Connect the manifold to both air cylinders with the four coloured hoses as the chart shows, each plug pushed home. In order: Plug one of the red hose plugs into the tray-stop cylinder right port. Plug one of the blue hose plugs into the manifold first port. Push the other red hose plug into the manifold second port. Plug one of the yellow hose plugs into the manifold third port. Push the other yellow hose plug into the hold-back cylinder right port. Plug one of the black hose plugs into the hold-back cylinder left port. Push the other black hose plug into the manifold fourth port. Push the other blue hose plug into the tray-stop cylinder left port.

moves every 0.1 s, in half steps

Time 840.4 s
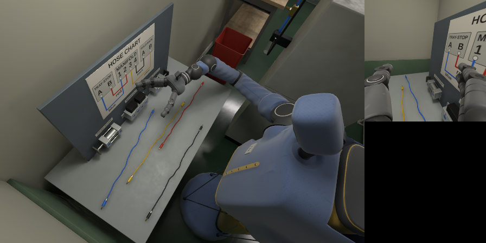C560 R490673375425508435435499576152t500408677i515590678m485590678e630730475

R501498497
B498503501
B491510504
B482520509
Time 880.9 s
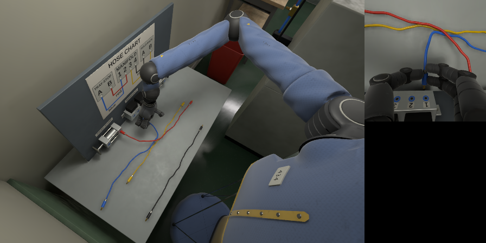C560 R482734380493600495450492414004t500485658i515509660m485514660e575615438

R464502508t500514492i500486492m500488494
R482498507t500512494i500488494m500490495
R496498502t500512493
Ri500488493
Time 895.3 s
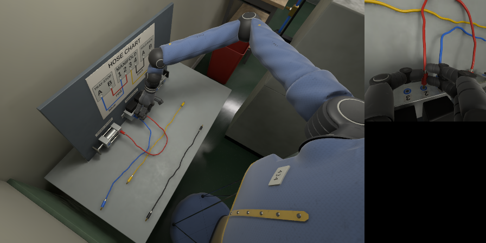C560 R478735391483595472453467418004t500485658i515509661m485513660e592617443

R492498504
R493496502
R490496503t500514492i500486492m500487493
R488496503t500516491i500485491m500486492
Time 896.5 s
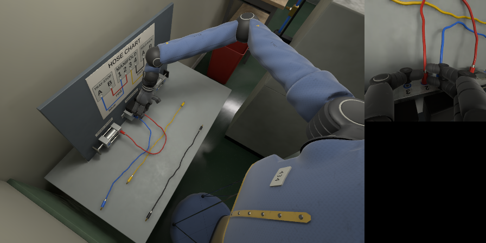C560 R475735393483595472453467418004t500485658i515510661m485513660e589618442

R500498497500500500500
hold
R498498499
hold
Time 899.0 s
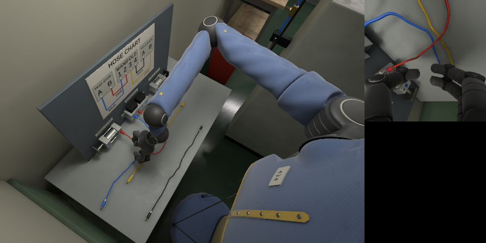C560 R474729334460591508541526413022t500477658i515521660m485521660e549617425

R487506383508442473500e399488432
R485506394505448464500
R485512409504458458500
R488520429502466461500e418488426
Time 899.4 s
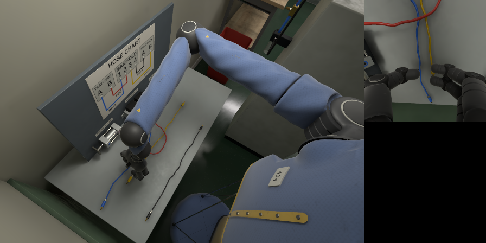C560 R471732313484599501574513434022t500477658i515521660m485521660e526614409

R491532448498474469500e432474434
R495542466500480477500e449488447
R497548478500484483500e469516462
R501550488500488490500
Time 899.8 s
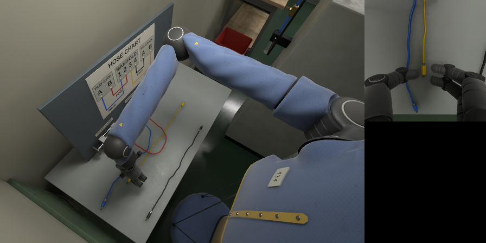C560 R471742307500600500584500446022t500477658i515521660m485521660e514613396

R500540497500494497500
R501524498
hold
R501498496
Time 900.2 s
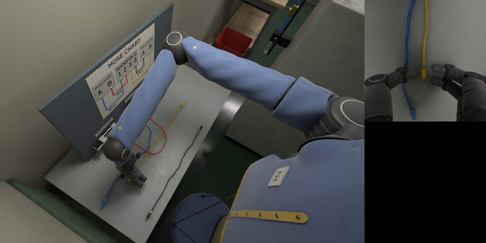C560 R471746307500600500585500448022t500477658i515521660m485521660e514617395

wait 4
R501498498
hold
hold
hold
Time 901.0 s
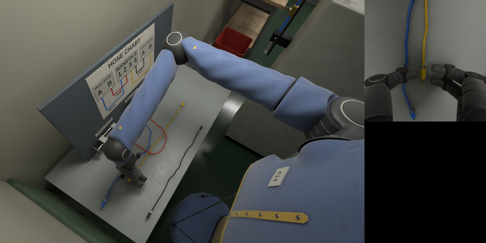C560 R471746307500600500585500447022t500477658i515521660m485521660e514617395

R501500498500498500500
R500504500
R498508499500496500500
R498508499502494501500
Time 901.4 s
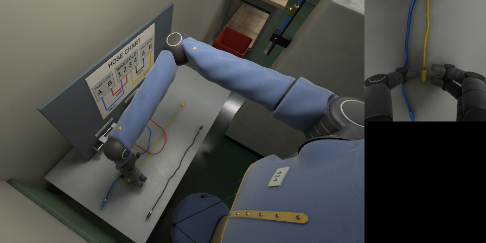C560 R470748307500600500586500450022t500477658i515521660m485521660e514618395

R498508499502494501500
R498508499500494500500
R498508499
R500508497
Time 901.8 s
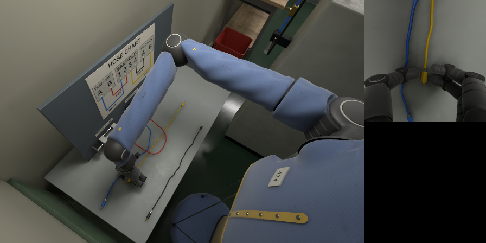C560 R470750307500600500588500452022t500477658i515521660m485521660e514619394

R500510497
R501510498
R501510498
R502508497
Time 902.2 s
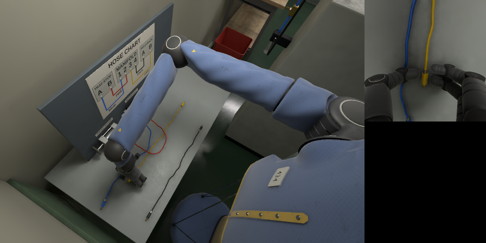C560 R470752307500600500588500452021t500477658i515521660m485521660e514620394

R501498498
Rt500501501
hold
R501498496
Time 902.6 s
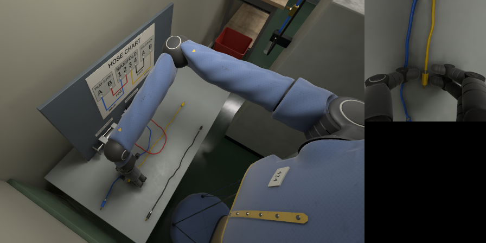C560 R470752308500600500588500452021t500478658i515521660m485521660e514620394

hold
hold
hold
hold
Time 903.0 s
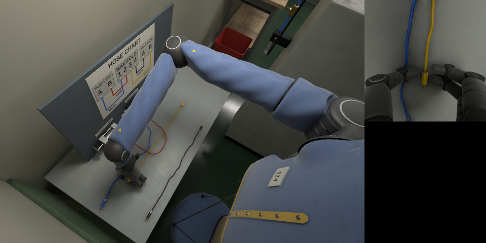C560 R470752307500600500588500452021t500478659i515521660m485521660e514620394

hold
R502502497
Rt500504500i500496500m500496500
R502502497t500505500i500495500
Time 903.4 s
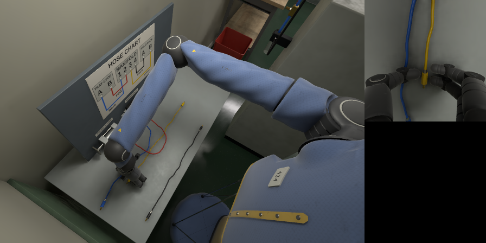C560 R470752307500600500588500452018t500479659i515519660m485520660e514620394

Rm500495500
Rt500504500i500495500m500495500
Ri500495500m500495500
Rt500503500m500495500
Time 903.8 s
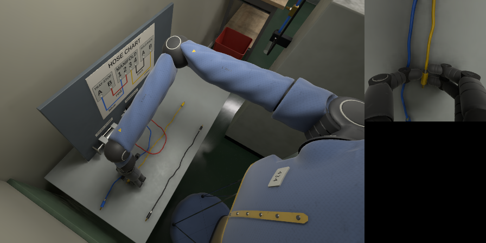C560 R470752307500600500588500452009t500482659i515513660m485515660e514620394

Rt500499500i500495500m500501500
Ri500495500m500501500
Ri500495500
Ri500495500
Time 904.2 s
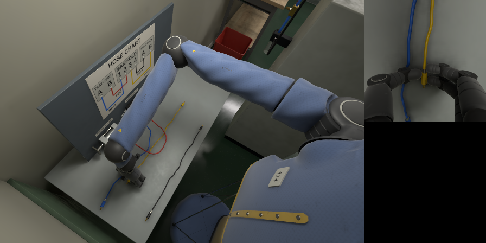C560 R470752307500600500588500452009t500481658i515510660m485515660e514620394

Rt500504499i500498499m500497499
Rt500511495i500493496m500491496
Rt500518491i500488493m500486493
R501502498t500518489i500486491m500485492
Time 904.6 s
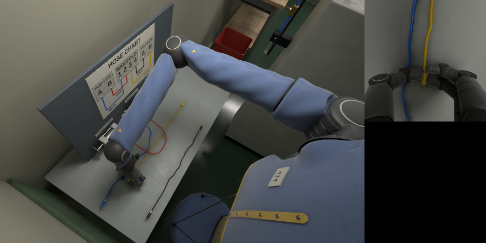C560 R470752307500600500588500452004t500484658i515509660m485513659e514620394

R501498498t500517490i500486492
R508480499500502500500t500517490
R516456499500506500500
R529434504500518503500t500514492i500487493m500488494
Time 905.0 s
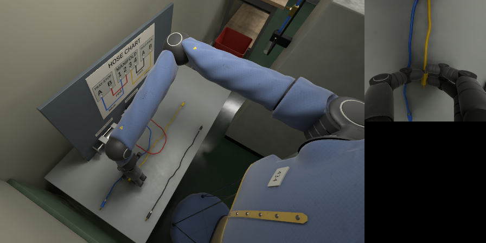C560 R472746307500600500586500449004t500485657i515509660m485513660e515618396

R547428510500532507500t500513493i500488494m500489494
R564434521500538513500t500514492i500487493m500487494
R575442526500542517500t500516490i500485491m500485492e557476565
R581446528497544520500t500517490i500484491e564480565
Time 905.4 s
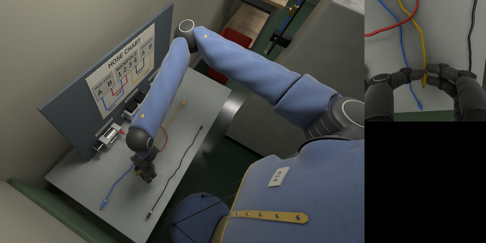C560 R486733312488599501567509427004t500485658i515509660m485513660e524612407

R583448529497544520500e562480561
R582450531495544516500e557474550
R579454534495544514500m500485491e543444542
R576458545494546508500e548438543
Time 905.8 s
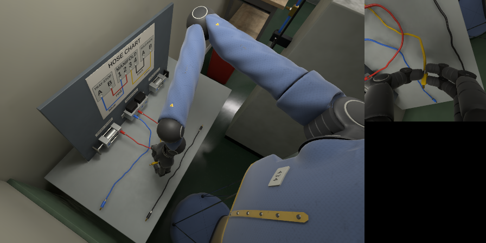C560 R503722320475597503539513409003t500485658i515509661m485513660e535604417

R572462551495546504500e557454548
R571466558494548498500e570468553
R567470565494548495500e581470555
R559478571494546495500e597474557
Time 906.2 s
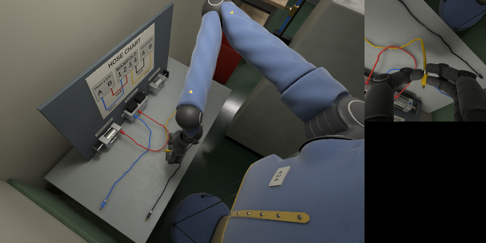C560 R517716334476597506504507400003t500485658i515509661m485513660e548596427

R550480580495544496500
R533490582498540499500
R521500586499538502500
R505504594498536503500i500485491m500485492e631516548
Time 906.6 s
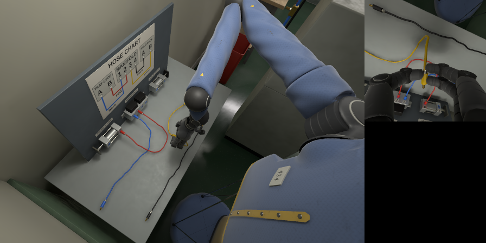C560 R524715353478597510475504403003t500485658i515509661m485513660e571593438

R492512604496534505500t500513493i500487493m500488494
R479520609492532504500t500512493i500488493m500489494
R458528606482526504500t500513493m500488494e651518528
R440540597473518502500i500487492e630526520
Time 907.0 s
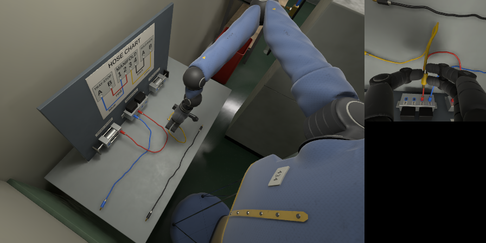C560 R518720376478598505455494411004t500485658i515510661m485513661e600597446

R420548587463508500500t500515491i500486491m500486492e584526508
R409554572458502496500t500517490i500484491m500485492e535530504
R408544559464498498500t500518489i500484490m500484491e494528498
R421534546474498498500e471522496
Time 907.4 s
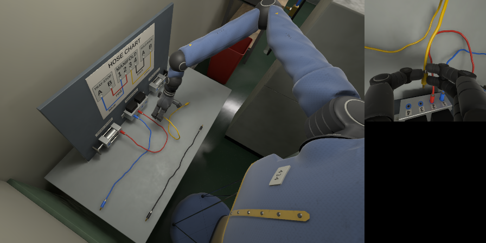C560 R500731390482596479452473416003t500485658i515509661m485513661e607602447

R435524534483498500500
R445516527492498501500
R453508523
R461504518t500514492i500486492m500487493
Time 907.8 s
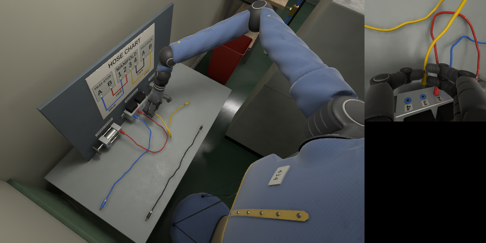C560 R489735397483595473453468418003t500485658i515509661m485513661e599605446

R478500509500500500500t500512493i500488493m500488494
hold
Rt500513493
hold
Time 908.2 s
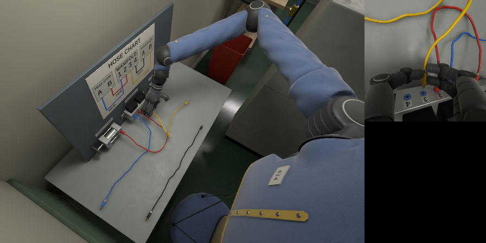C560 R487735397483595473453468418004t500485658i515510661m485513661e597606445

hold
hold
hold
hold
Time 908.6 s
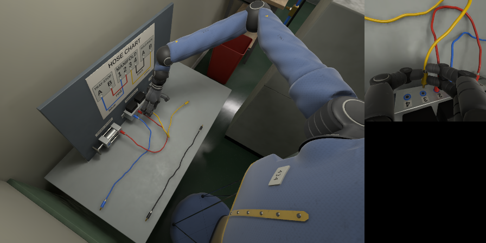C560 R487735397483595473453468418004t500485658i515510661m485513661e597606445

hold
R498498499
R494498501
R492498501
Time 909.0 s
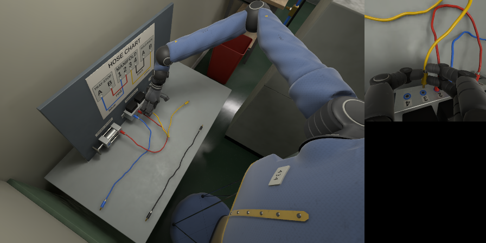C560 R486735398483595473453468418004t500485658i515510661m485513661e596606445

R492496501
R492496501
R492496504
R492498504
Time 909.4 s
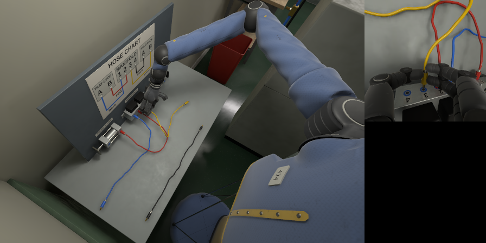C560 R484735399483595473453468418004t500485658i515510661m485513661e595606445

R492498501
R492496501e494496498
R492496501e494496498
R489496504t500514492i500487492m500487493e494500498
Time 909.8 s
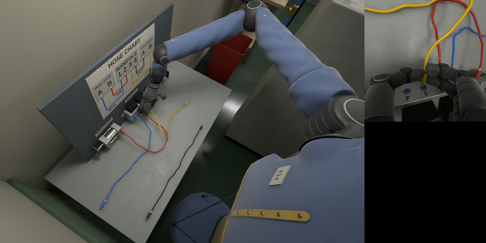C560 R483735399483595473453468418004t500485658i515510661m485513661e593605444

R486496505t500516491i500485492m500486492e487502498
R482496507t500517489i500484490m500484490
R480496510t500518489i500483490
R477494510
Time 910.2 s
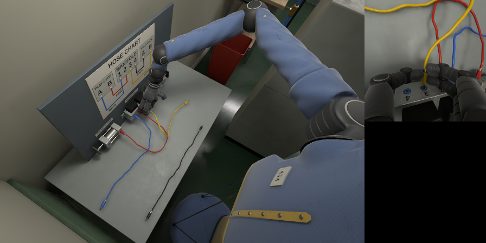C560 R483735400483595473453468418004t500485658i515510661m485513661e592606444

R500498497500500500500
R500496497
R498496499500500500500
hold
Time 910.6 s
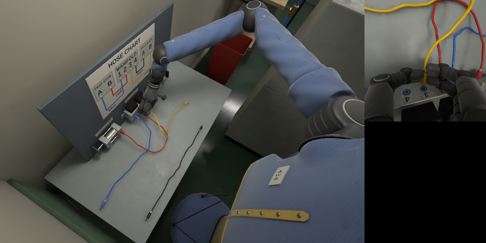C560 R483736399483595473453468418003t500485658i515510661m485513660e593606444

hold
R496494499
hold
R501494498
R506494495
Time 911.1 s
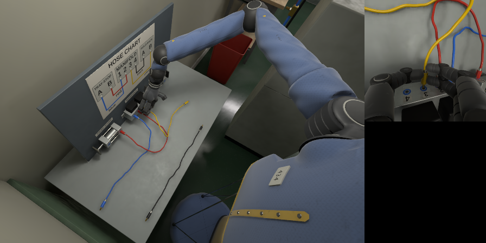C560 R483735399483595473453468418003t500485658i515510661m485513660e594606445

R508494493
R508492493t500515491i500485491m500486492
Rt500513493i500487492m500488494
hold
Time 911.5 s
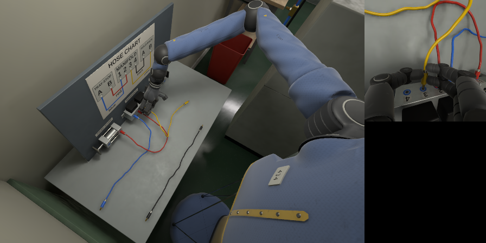C560 R484734399483595473453468418003t500485658i515510661m485513661e595605445

R501496496
hold
hold
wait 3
R502496497
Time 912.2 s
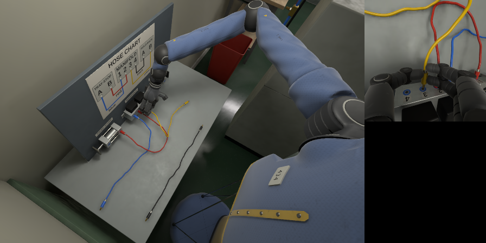C560 R484734399483595473453468418004t500485658i515510661m485513661e595605445

hold
hold
hold
R500498497
R496500499
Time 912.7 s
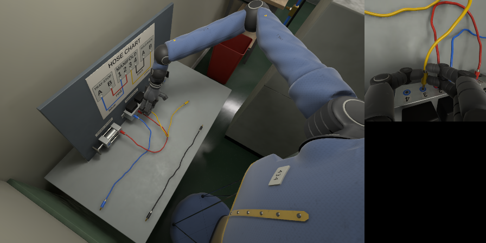C560 R484734399483595473453468418004t500485658i515510661m485513661e595605445

R494500501
R493498502
R493498502
R492496501
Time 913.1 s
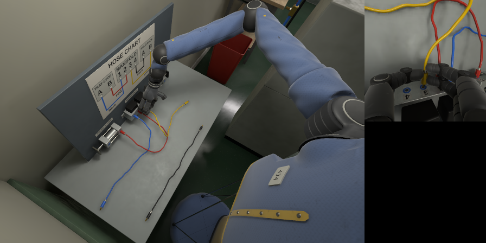C560 R482735400483595473453468418004t500485658i515510662m485513661e594606445

R492496501
R490496503t500515491i500486491m500487492
R489498504t500516490i500484490m500485491
R486496505t500518488i500483489m500484490
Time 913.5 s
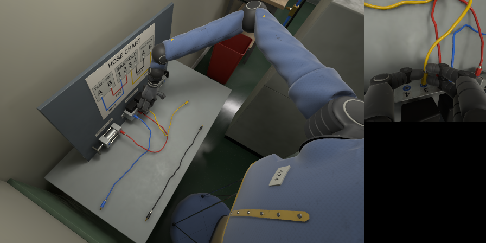C560 R481735400483595473453468418003t500485658i515510661m485513661e592606444

R488496506t500518489
R485496506m500484491
R482496507
R481496508
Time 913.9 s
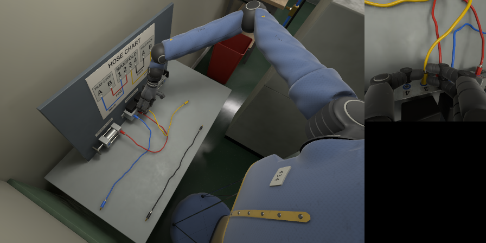C560 R480735401483595473453468418003t500485658i515510661m485513661e591606444

R480496510
R481496508
R478496509
R500498497
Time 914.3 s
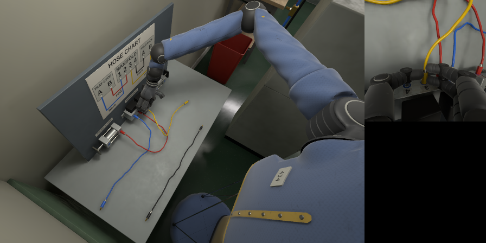C560 R480735401483595473453468418003t500485658i515510661m485513661e591606444

R500496497
hold
hold
R497496498
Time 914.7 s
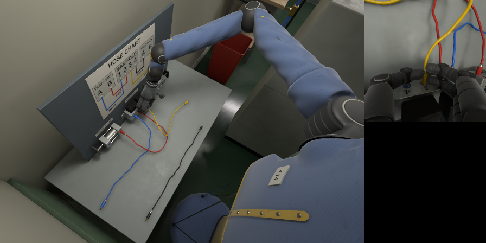C560 R480735401483595473453468418003t500485658i515510661m485513661e592606444

hold
R497496498t500517490i500484490m500485491
R500496497t500510494i500492493m500491494
Rt500499499i500504497m500502498
Rt500492501i500511498m500508499
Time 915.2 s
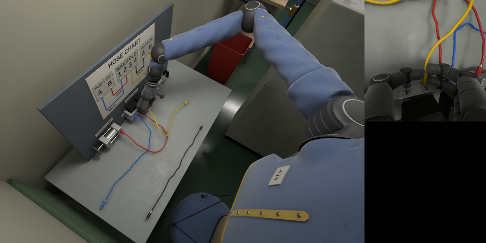C560 R480735401483595473453468418007t500484658i515513660m485515660e592606444

R502490497t500491502i500511499m500508500
R511474498t500492501m500508500
R522462504500502500500t500497500i500503500
R534456508503508500500t500500499m500501500
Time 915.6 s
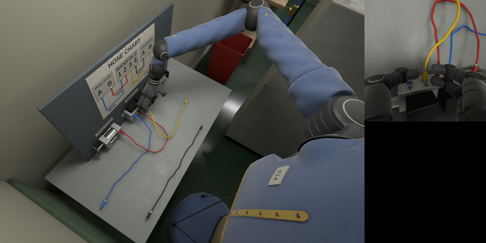C560 R483730402482595473452468418023t500476659i515522660m485523660e595604445

R543460510507516500500t500501500i500499500m500499500
R552472514519528502500t500501500
R558488516531540506500e557486507
R561498515538548509500e552498507
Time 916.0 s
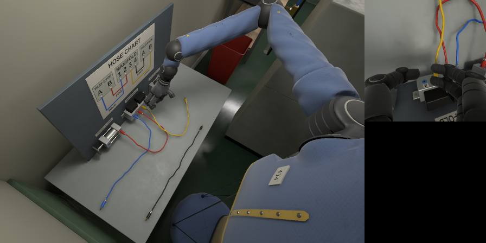C560 R494725406475597494434479427021t500477658i515521660m485522660e608601447

R562504517540552513500e542510504
R563506520535556516500e533514502
R563508522524560518500e530514500
R568508526508564516500
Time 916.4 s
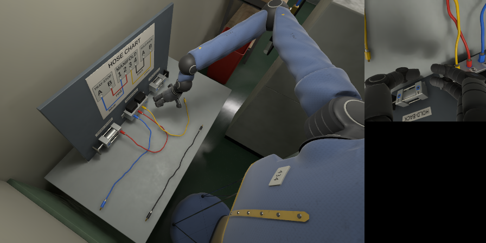C560 R507727412469591526412482456021t500477658i515521660m485521660e616603447

R572508531494566515500
R572508531486566515500
R570506530484566515500
R567504530482564511500e565500496
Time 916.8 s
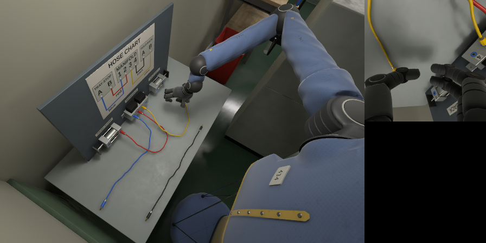C560 R522728420472591531405469505021t500477658i515521660m485521660e629605447

R567506530476562505500e558492496
R562510531471558496500e547492498
R556514529464554488500e530490497
R546524525463548482500
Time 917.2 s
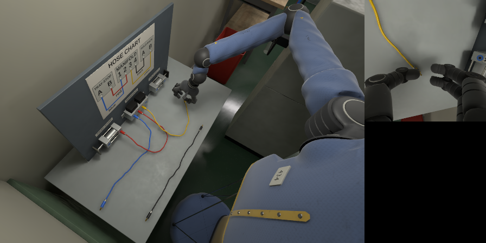C560 R536732426487597518416479550021t500477658i515521660m485521660e639603446

R536534519466540482500
R523546512470534483500
R514550508478528486500
R506546502488518493500
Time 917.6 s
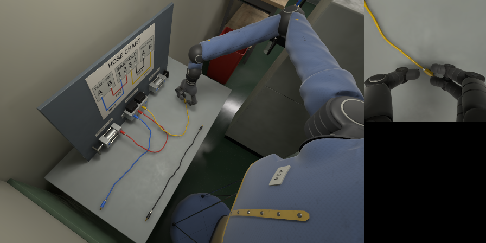C560 R540742429500600501429499571021t500477658i515521660m485521660e636606447

R503536500497510498500
R502516497500504500500
R500502497
hold
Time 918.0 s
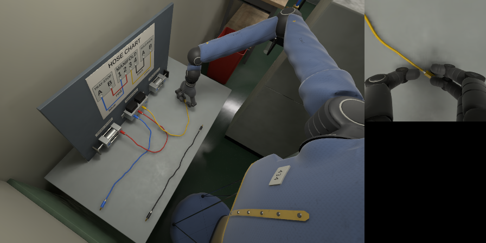C560 R541746429500600500432500573021t500477658i515521660m485521660e634608447

hold
R500496497
hold
R500496497
R500496497
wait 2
R501496498500482500500
R501494498500460500500
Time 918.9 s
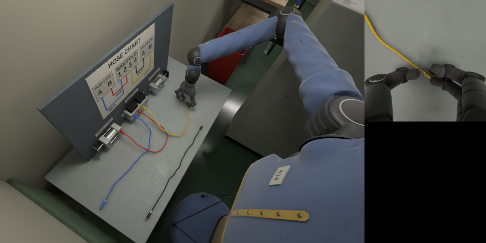C560 R540746429500600500428500569021t500477658i515521660m485521660e634608447

R500494500500444500500e492490501
R500494500502436501500
R500492500502432501500
R506494499501432498500
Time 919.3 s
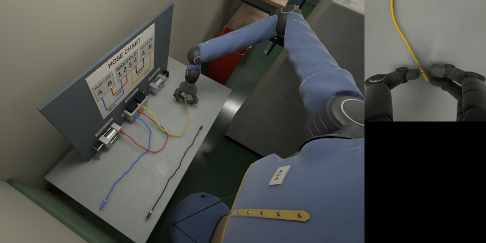C560 R540746429500600500405500531021t500477658i515521660m485521660e634606447

R504494501501432498500
R502496501502436501500e497494500
R502500504502452501500
R504504505500470500500
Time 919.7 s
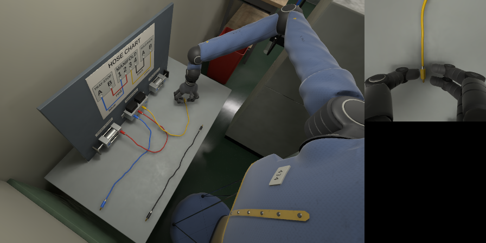C560 R541745430500600500401500486021t500477658i515521660m485521660e633605447

R505504504500486500500
hold
hold
hold
R501506496
